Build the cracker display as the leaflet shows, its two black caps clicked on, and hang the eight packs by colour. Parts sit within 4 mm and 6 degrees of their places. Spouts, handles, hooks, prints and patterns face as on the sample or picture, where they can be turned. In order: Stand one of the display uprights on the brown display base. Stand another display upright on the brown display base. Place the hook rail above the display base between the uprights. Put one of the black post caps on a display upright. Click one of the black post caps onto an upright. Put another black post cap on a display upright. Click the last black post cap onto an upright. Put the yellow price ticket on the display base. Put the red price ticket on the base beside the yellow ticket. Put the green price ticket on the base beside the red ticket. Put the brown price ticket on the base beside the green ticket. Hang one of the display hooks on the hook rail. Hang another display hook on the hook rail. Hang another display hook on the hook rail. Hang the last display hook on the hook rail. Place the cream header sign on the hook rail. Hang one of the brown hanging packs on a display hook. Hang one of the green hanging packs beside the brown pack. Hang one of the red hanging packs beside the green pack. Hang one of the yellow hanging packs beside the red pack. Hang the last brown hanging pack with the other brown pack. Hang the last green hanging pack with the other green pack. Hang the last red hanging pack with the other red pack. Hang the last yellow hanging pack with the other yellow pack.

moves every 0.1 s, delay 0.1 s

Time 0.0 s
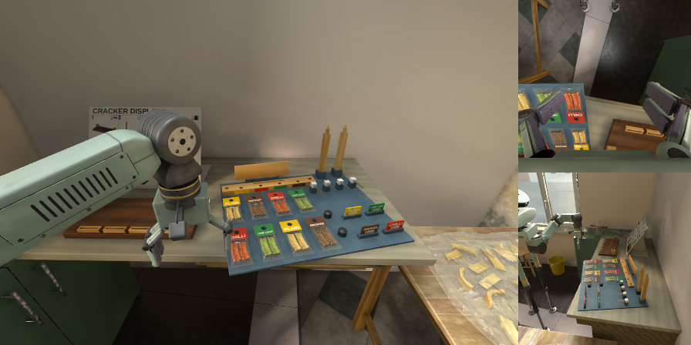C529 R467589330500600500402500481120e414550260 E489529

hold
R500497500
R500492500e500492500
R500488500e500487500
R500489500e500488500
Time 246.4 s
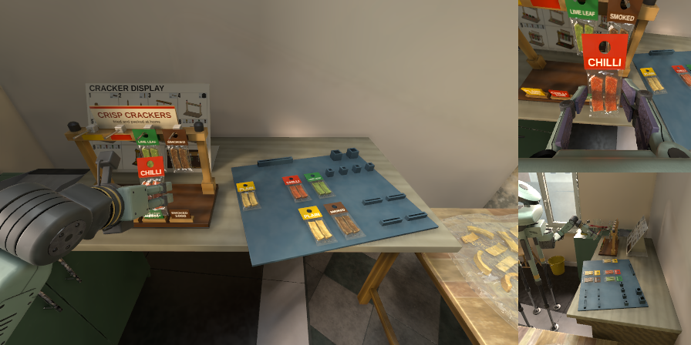C535 R439581344501553585600493504056e408605229 E480536

R464495511519501503500
R466495514519501502500
R468496517519501502500
R469496519519500503500
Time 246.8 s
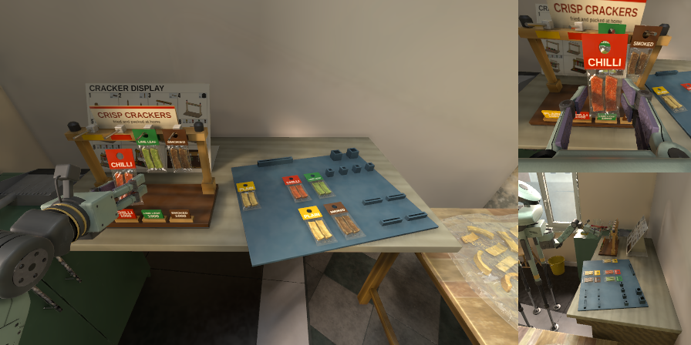C535 R423578349501529596600496500056e417625226 E480536

R469497521518500503500
R476498523514500502500
R486498524509500501500
R494499521505500500500
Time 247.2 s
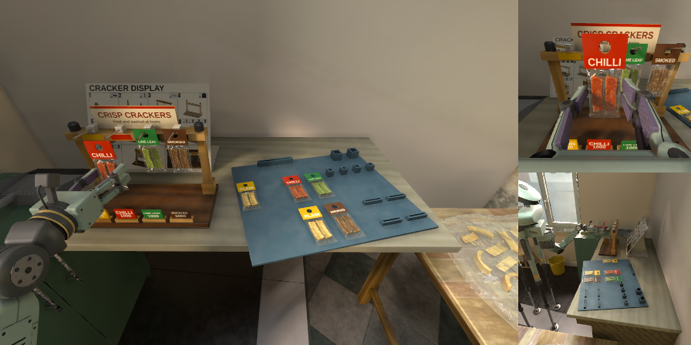C535 R411577357501505600600500499056e424637232 E480536

R498499515
R500500507501499500500
hold
hold
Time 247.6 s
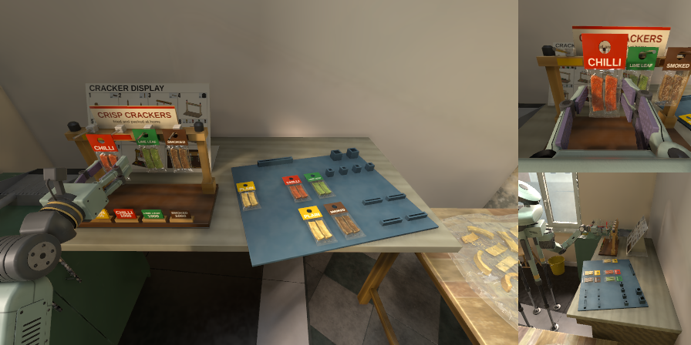C535 R409577364501500600600500499056e423637237 E480536

hold
hold
R500500505
R499501510499500500500
R499502513
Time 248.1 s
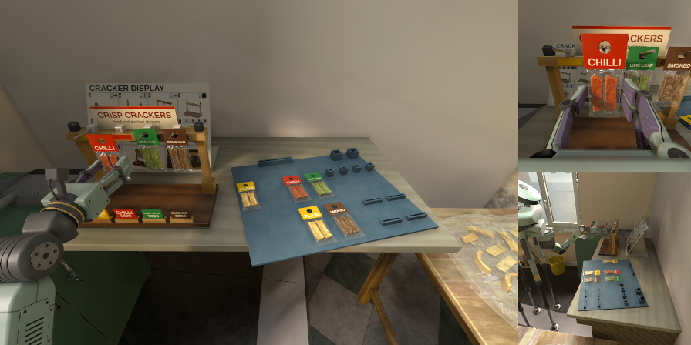C535 R409577365501500600600500499056e423637237 E480536

R500502515
R500502516
R500502516
R500502515
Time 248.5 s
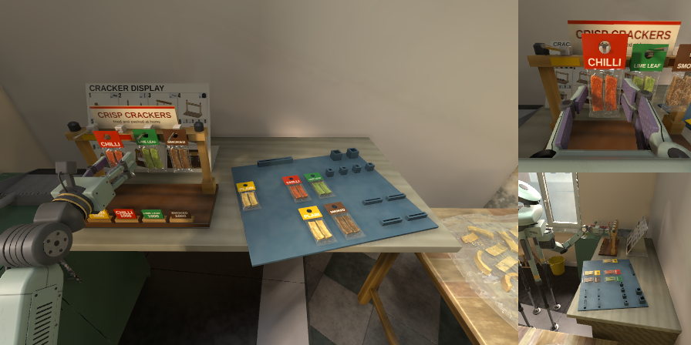C535 R409578371501501600600500499056e421636242 E480536

R501502513
R500503509
R500504506
R500503503
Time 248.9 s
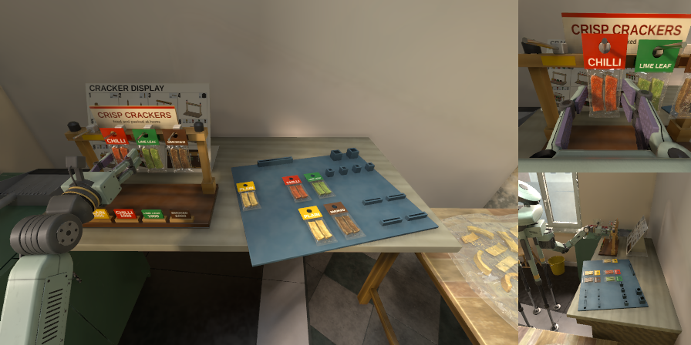C535 R409579377501501600600500499056e421635246 E480536

R500501501
hold
hold
R500500500500500500505
hold
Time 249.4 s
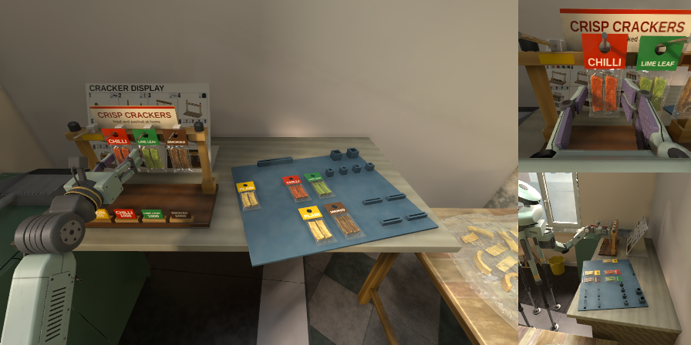C535 R409579377501500600600500499056e421635246 E480536

hold
hold
hold
hold
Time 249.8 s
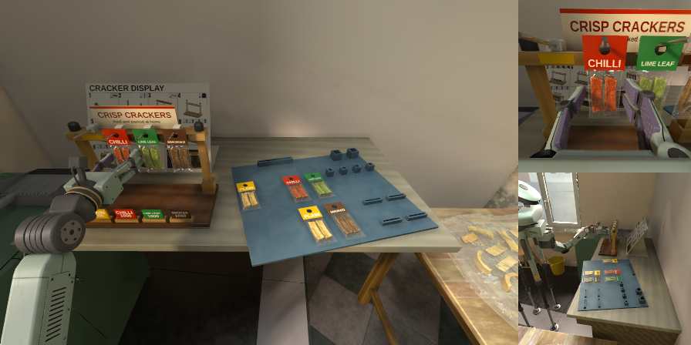C535 R409579377501500600600500499062e421635246 E480536

hold
R500500493
R500500484
R502499474499500500500
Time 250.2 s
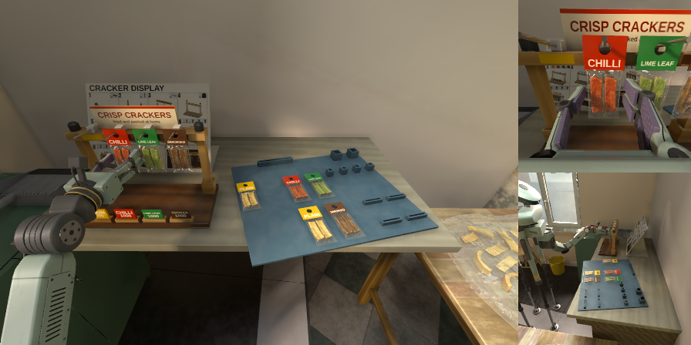C535 R409580376501501600600500499062e421636245 E480536

R506499470497500500500
R517499473492500499500
R528499480486500498509e488480487
R535499488483500498500e479468495
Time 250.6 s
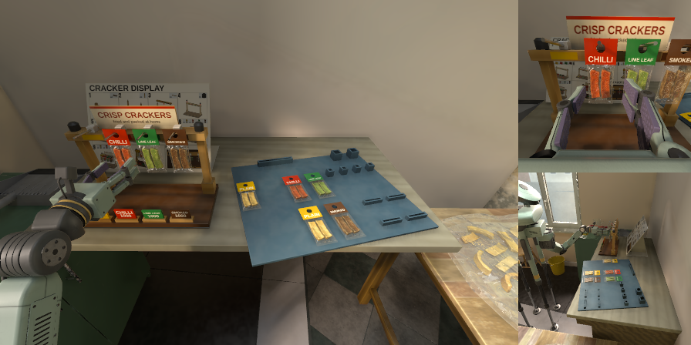C535 R413579365500506600600499500062e423637238 E480536

R537499493481499498500
R538499497481499497500
R539499499481499497500
R538500501481499497500
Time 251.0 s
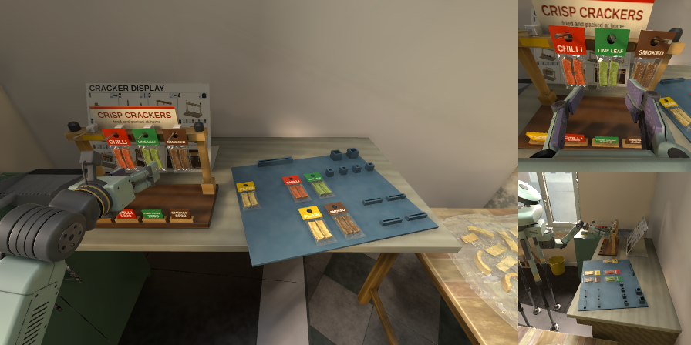C535 R428579361500531595600496502071e413621239 E480536

R537500502481499498500
R538501505480500498500
R537502507481499498500
R537502510481499497500
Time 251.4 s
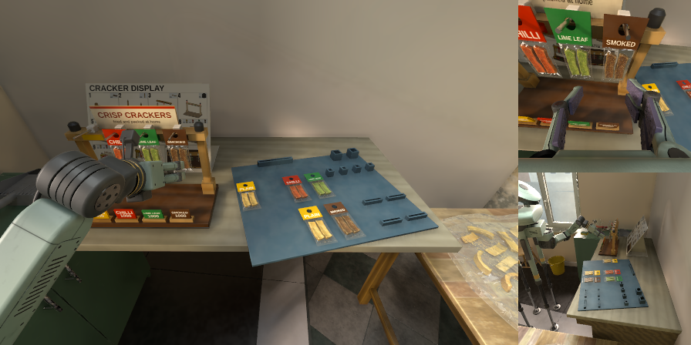C535 R444579362500556583600494505071e405600251 E480536

R536503511481498498500
R536504512480498498500
R535506513481498498500
R534508513482498498500
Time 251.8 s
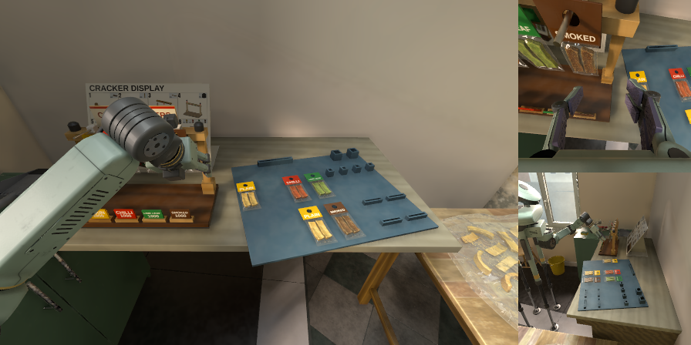C535 R459580366500577563599493510071e407579271 E480536

R533510513482498499500
R532513514481498499500e524467539
R531515514481498499500e526469536
R530516514481497499500e529476537
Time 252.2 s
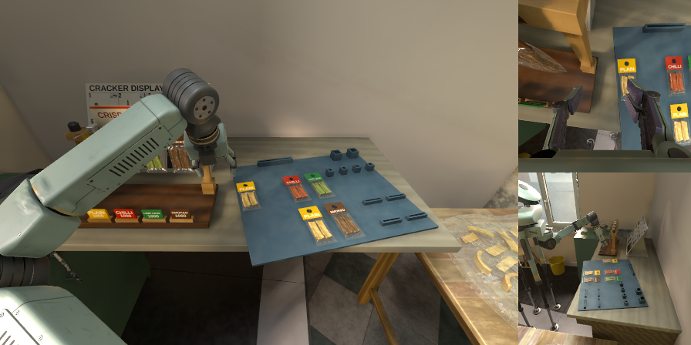C535 R474585372500592540599494515071e416566289 E480536

R530519515481497499500e532478536
R528521515482498499500e533486535
R527523514484498499500
R521526510488498500500
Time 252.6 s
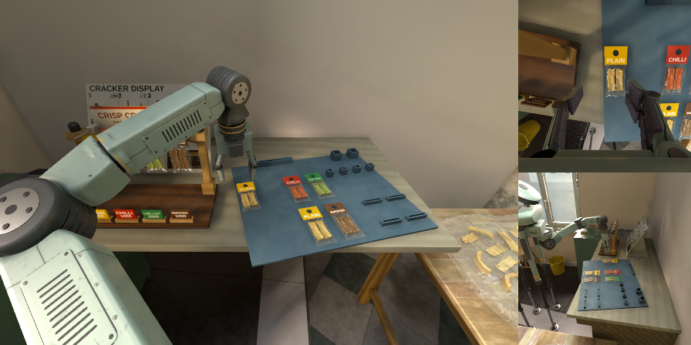C535 R486593378500599513598498520071e429557305 E480536

R512527506493499500500
R505522502
R502515501
R500508500500500500500
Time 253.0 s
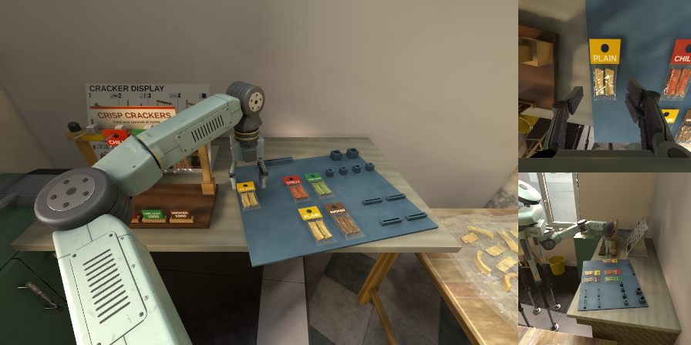C535 R492603381500600500598500522071e436561313 E480536

hold
hold
hold
hold
R500506500
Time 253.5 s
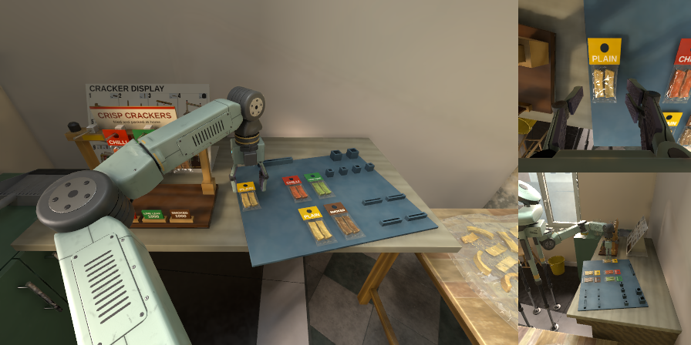C535 R492605381500600500598500522071e436562313 E480536

R500513500
R500521500
R500524500
R500521500
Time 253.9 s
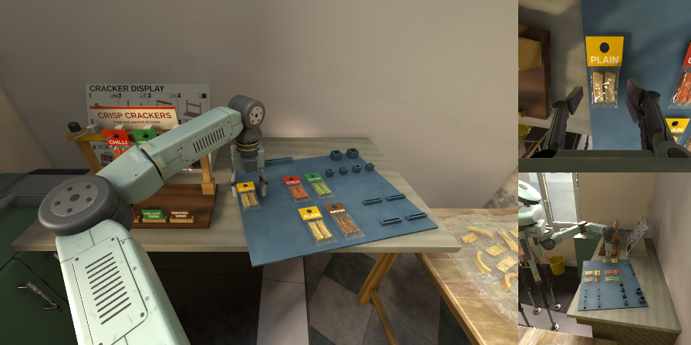C535 R492611381500600500598500522071e435564313 E480536

R500514500
R500506500501500499500
hold
hold
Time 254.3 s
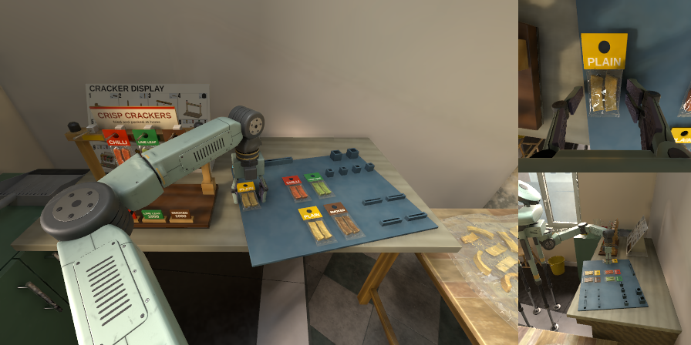C535 R492616381500600500598500522071e434567313 E480536

R500500500500500500485
hold
hold
hold
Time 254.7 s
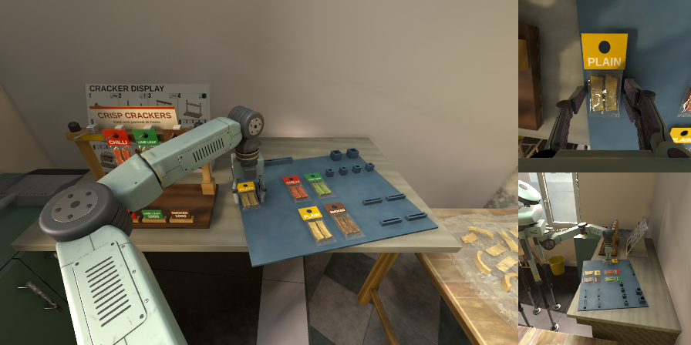C535 R492616381500600501598499522059e434567313 E480536

hold
hold
R500493501
R500485500
R499475499
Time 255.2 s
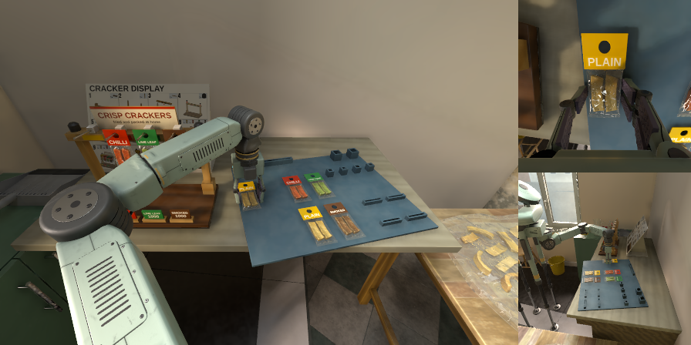C535 R492616381500600501598499522056e434567313 E480536

R497469497502500500500
R493466492505501501500
R487468484509501501500
R481471477513502500500e471492465
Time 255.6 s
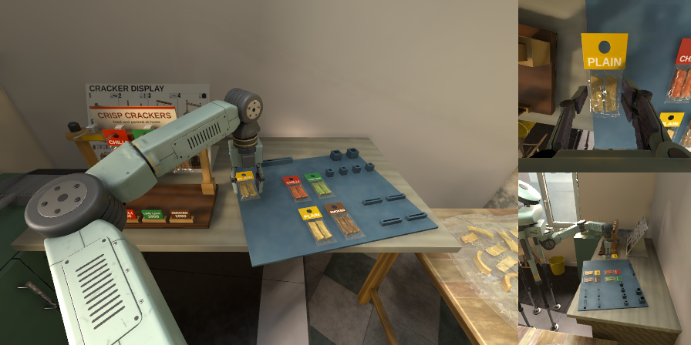C535 R491604380500600504598499521056e433561310 E480536

R476476472516502500500e465498455
R474479470518503501500e464503449
R473480470518503501500e467506446
R470481471518503501500
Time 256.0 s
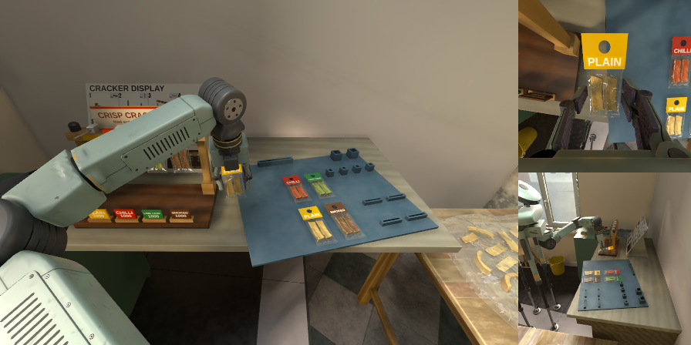C535 R482593369500596527598496517056e419559292 E480536

R468483474517502501500
R465485476518502501500
R462487479518502501500
R459489482518502501500
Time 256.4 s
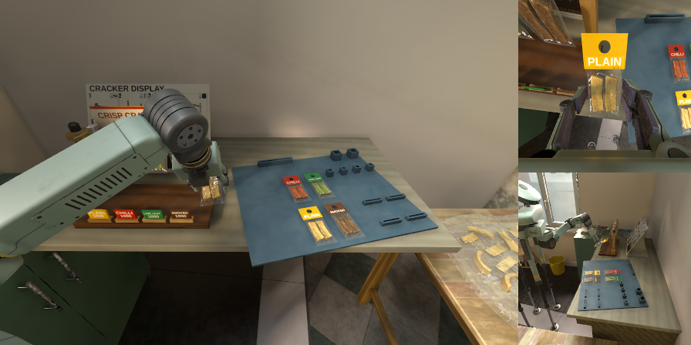C535 R468585357500585552599493512056e407566267 E480536

R456491484518502502500
R454493486518502502500
R452494488518502502500
R451496490518502502500
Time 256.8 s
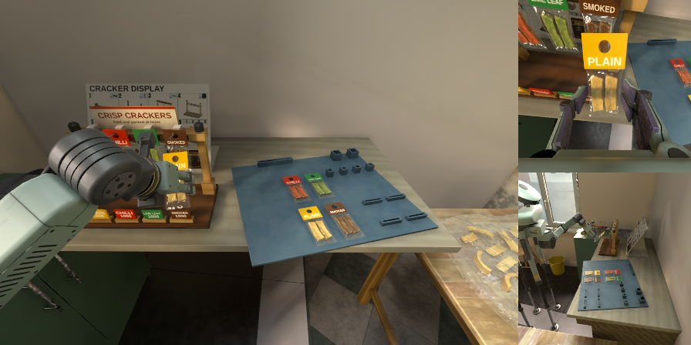C535 R449581350500568573599493507056e404584242 E480536

R451496492518501502500
R451496496518501502500
R451496500518501502500
R449497504519501503500
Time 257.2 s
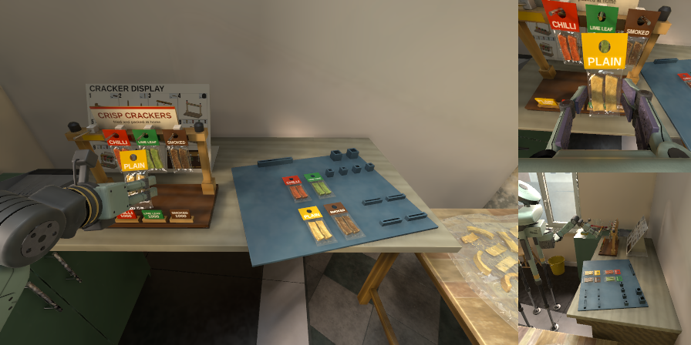C535 R429579347500547588600494503056e410608226 E480536

R450498507518501503500
R450498510518500503500
R451498513519500503500
R457499517517500502500
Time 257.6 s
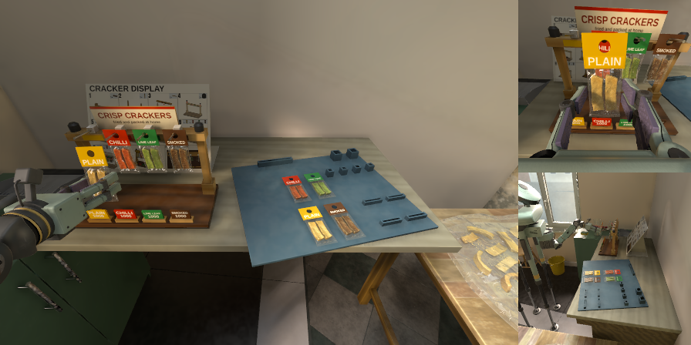C535 R407578349501522598600497500056e418626225 E480536

R463499521514500502500
R476499524509500502500
R488499525505500501500
R497499521
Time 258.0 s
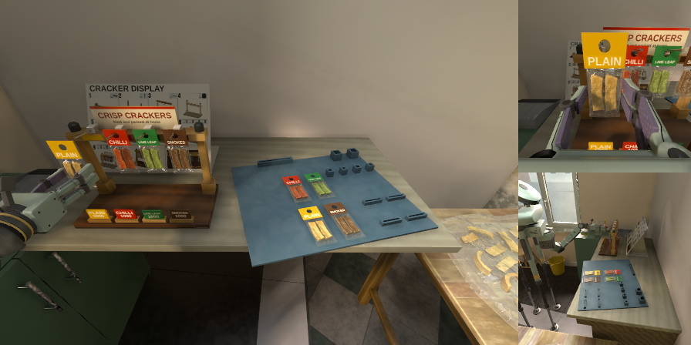C535 R392577358501502600600500499056e421634233 E480536

R500499515501499500500
R500499507
hold
R500500500
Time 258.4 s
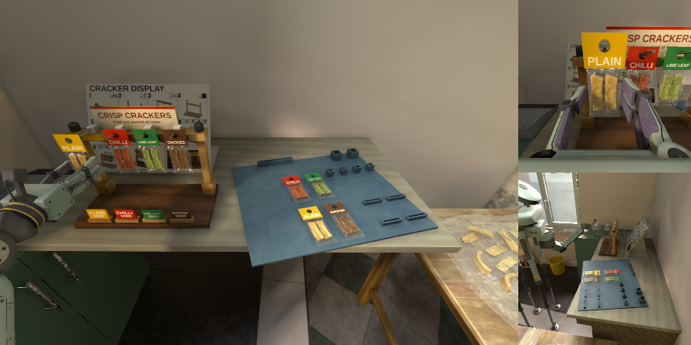C535 R391577364501499600600500499056e420633237 E480536

hold
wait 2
R501501504
R501502509499500500500
R500503514
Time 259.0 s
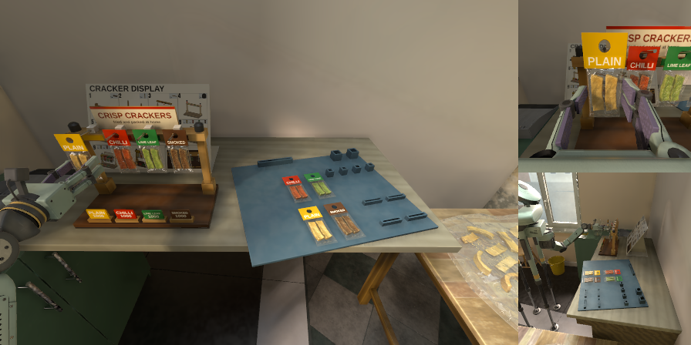C535 R391577365501500600600500499056e420633238 E480536

R500502515
R500502516
R500502516
R500502515
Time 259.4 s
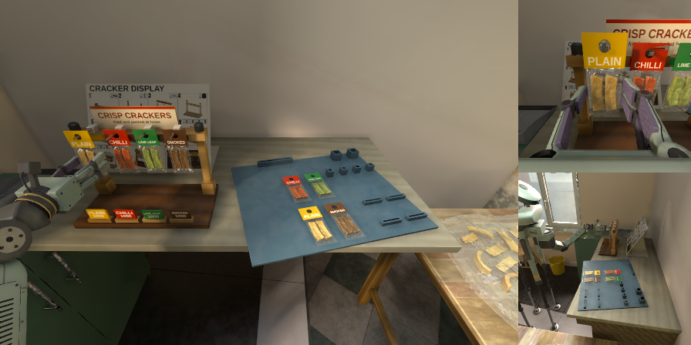C535 R391578372501500600600500499056e418631242 E480536

R500503512
R500503509
R500504506
R500502503
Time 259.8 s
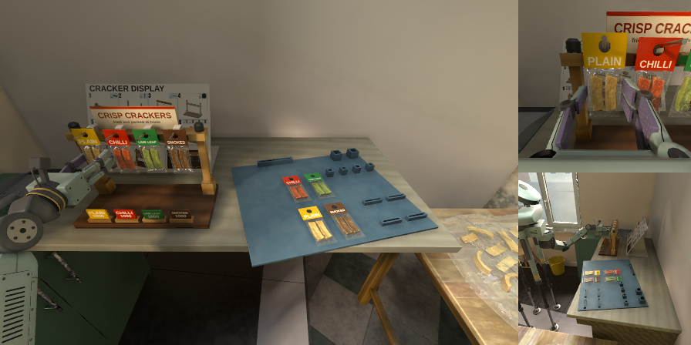C535 R391579377501500600600500499056e417630245 E480536

hold
hold
R500500500
R500500500500500500505
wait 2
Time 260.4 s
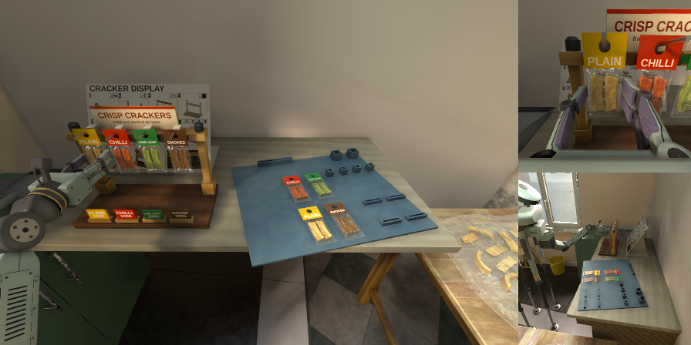C535 R391580377501500600600500499056e417630246 E480536

hold
hold
hold
hold
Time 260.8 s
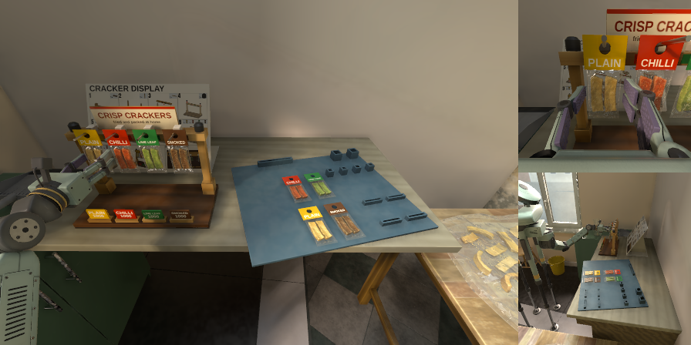C535 R391580377501500600600500499062e417630246 E480536

R500500493
R500500484
R502500474499500500500
R505500469
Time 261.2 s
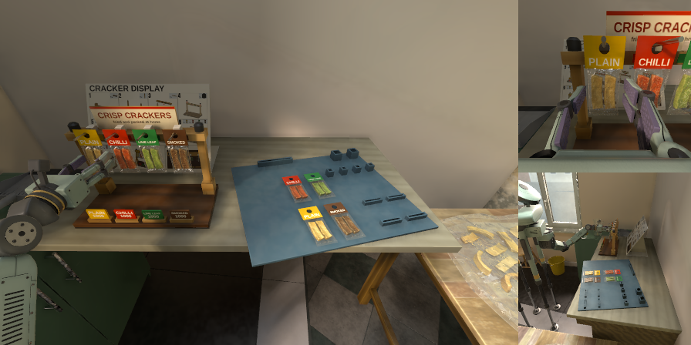C535 R391580374500500600600501500062e418631244 E480536

R514500469496500499500
R524500473493500499509
R538500482490500499500
R548500490487500498500
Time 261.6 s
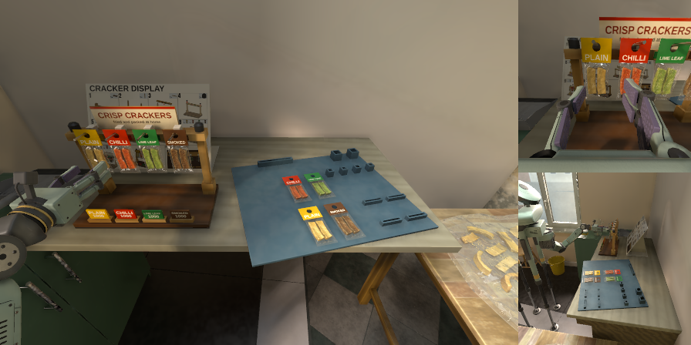C535 R397580362500506600600500500062e421634234 E480536

R553500494486500498500
R556500495485500498500
R557500496485500498500
R556500496485500498500
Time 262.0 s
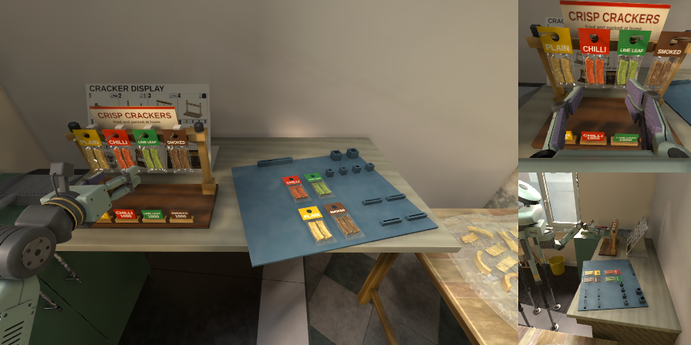C535 R418580358500525597600497501071e416626232 E480536

R556500496485500498500
R556500497485500498500
R556501498485499498500
R556501498485499498500
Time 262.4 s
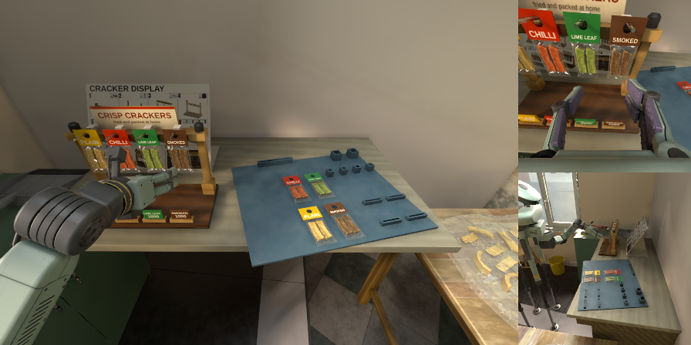C535 R442580356500545589600495503071e408610240 E480536

R556501498485499498500
R555501498485499498500
R555501499485499498500
R555502500485499498500
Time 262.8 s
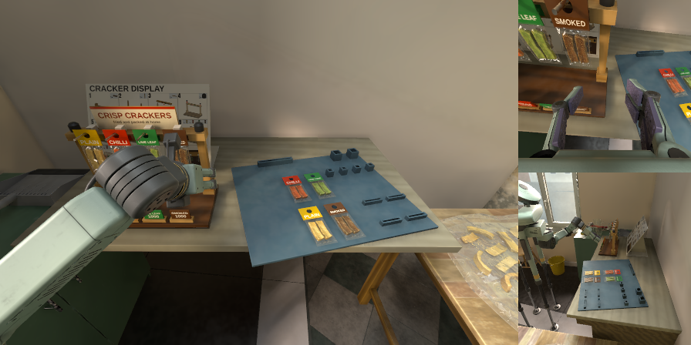C535 R465580355499563577600494506071e404587259 E480536

R555503500486499498500
R555503500486499498500
R556502501486499499500
R556502501485499499500
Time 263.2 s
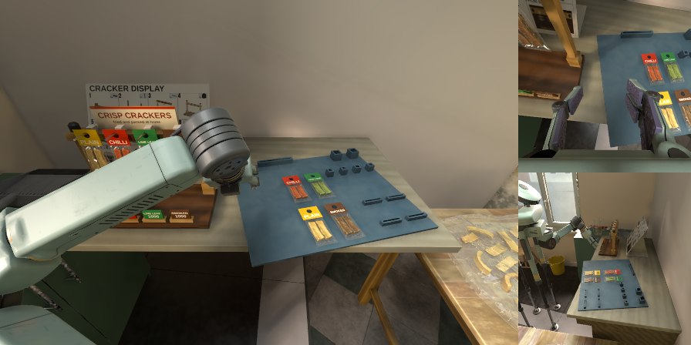C535 R489581355499578562599493510071e412567283 E480536

R556503501485498498500
R556503501485498498500
R555503501486499499500
R555503501486499499500
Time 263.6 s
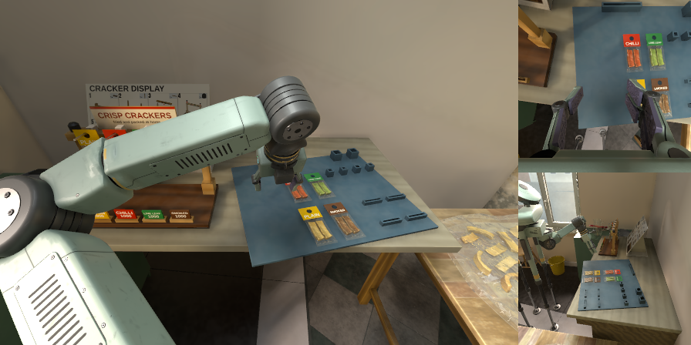C535 R513583355499590544599494514071e430554305 E480536

R554506501486498498500e550494536
R554510501486498498500e550499533
R552516501486498499500e549504530
R551520501486498499500e549509527
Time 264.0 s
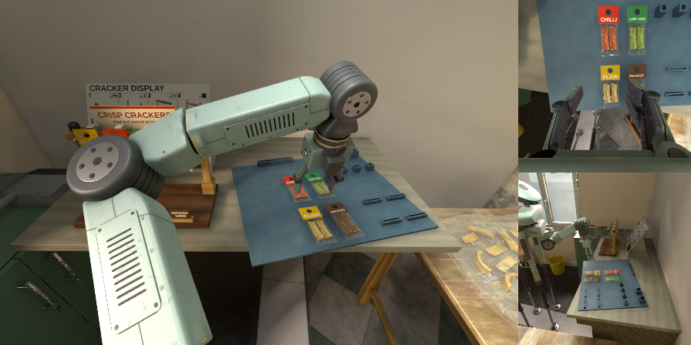C535 R536585356500597524598496518071e452549320 E480536

R546525500487499499500
R540528500489499499500
R529529500492499499500
R516528501496499499500
